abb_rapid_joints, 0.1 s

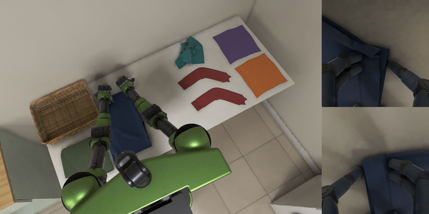R joints -14 44 35 -11 -44 -162, 735 -77 19, -7 0 -100, -100 -1 7, 45, tips 0 -31 146, 12 31 147, -12 31 147. L joints -16 46 31 -13 -43 -157, 735 53 19, -7 0 -100, 100 0 -7, 46, tips 0 32 145, 12 -31 147, -12 -30 147. Torso joints 653. Base. Camera -54 -60 1560, 34 -12 -93, -41 -91 -3
T_ROB_R: MoveAbsJ [-13.5,43.9,35.2,-11.0,-44.4,-161.5], vmax, fine, tool0;
T_ROB_R: g_MoveTo 45.2;
T_ROB_R: Set_thumb [0.0,-31.4,145.6];
T_ROB_R: Set_index [11.5,31.0,146.5];
T_ROB_R: Set_middle [-11.5,30.8,146.6];
T_ROB_L: MoveAbsJ [-15.6,46.0,31.1,-13.3,-43.0,-157.2], vmax, fine, tool0;
T_ROB_L: g_MoveTo 45.8;
T_ROB_L: Set_thumb [0.0,32.3,145.1];
T_ROB_L: Set_index [11.5,-30.8,146.6];
T_ROB_L: Set_middle [-11.5,-30.4,146.5];
Set_torso [652.7];
Set_base [0.0,0.0,0.0];

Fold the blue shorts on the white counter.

T_ROB_R: MoveAbsJ [-13.5,44.1,34.3,-11.2,-43.8,-161.3], vmax, fine, tool0;
T_ROB_R: g_MoveTo 45.4;
T_ROB_R: Set_thumb [0.0,-31.6,145.4];
T_ROB_R: Set_index [11.5,30.0,146.5];
T_ROB_R: Set_middle [-11.5,30.9,146.7];
T_ROB_L: MoveAbsJ [-15.6,46.3,30.1,-13.5,-42.2,-156.9], vmax, fine, tool0;
T_ROB_L: g_MoveTo 44.6;
T_ROB_L: Set_thumb [0.0,31.3,145.1];
T_ROB_L: Set_index [11.5,-30.3,146.6];
T_ROB_L: Set_middle [-11.5,-30.2,146.7];
Set_base [0.0,-0.1,0.0];
